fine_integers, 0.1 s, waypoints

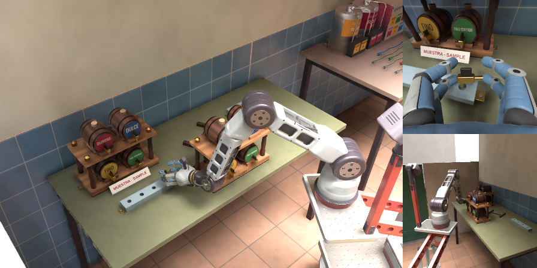R 988 -170 73, 73 -60 -33, -63 -77 0, 41, tips 19 -28 146, 18 29 147, -18 31 147, -18 -31 147. Base. Camera 925 1134 1329, -5 -78 -63, -100 6 0
98755,-17039,7325,21502,-7668,15277,4092,1858,-2838,14631,1842,2854,14668,-1842,3111,14668,-1842,-3086,14676,0,0,0

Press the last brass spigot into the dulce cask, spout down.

98755,-17039,5925,21477,-7679,15297,4121,1858,-2861,14636,1842,2924,14669,-1842,-784,13076,-1842,714,13176,9,2,1
